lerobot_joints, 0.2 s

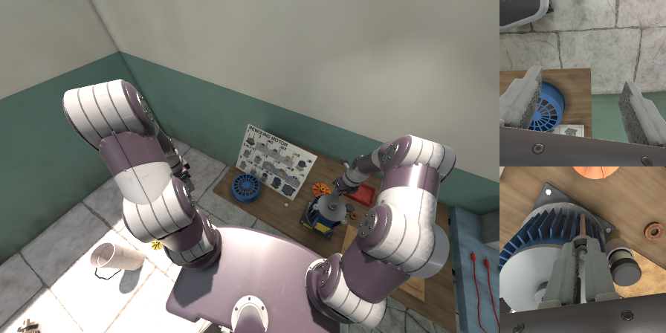R joints 13 31 34 85 0 29 138, 455 -283 199, 0 0 -100, 47 -88 0, 12. L joints 42 6 25 122 1 26 -71, 269 378 297, 1 0 -100, 47 88 0, 80. Torso joints 849. Base. Camera 11 20 914, 55 16 -82, 27 -96 0
{"right_j1.pos": 13.5, "right_j2.pos": 31.2, "right_j3.pos": 34.4, "right_j4.pos": 85.0, "right_j5.pos": 0.0, "right_j6.pos": 29.2, "right_j7.pos": 138.3, "right_grip.pos": 12, "left_j1.pos": 42.4, "left_j2.pos": 5.9, "left_j3.pos": 25.3, "left_j4.pos": 122.3, "left_j5.pos": 0.5, "left_j6.pos": 26.2, "left_j7.pos": -71.0, "left_grip.pos": 85, "t1.pos": 849.0, "forward.pos": 0.0, "left.pos": 0.0, "turn_left.pos": 0.0}

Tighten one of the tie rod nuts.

{"right_j1.pos": 13.5, "right_j2.pos": 31.2, "right_j3.pos": 34.3, "right_j4.pos": 85.0, "right_j5.pos": 0.0, "right_j6.pos": 29.3, "right_j7.pos": 138.3, "right_grip.pos": 28, "left_j1.pos": 42.4, "left_j2.pos": 5.9, "left_j3.pos": 25.3, "left_j4.pos": 122.3, "left_j5.pos": 0.5, "left_j6.pos": 26.2, "left_j7.pos": -71.0, "left_grip.pos": 85, "t1.pos": 849.0, "forward.pos": 0.0, "left.pos": 0.0, "turn_left.pos": 0.0}
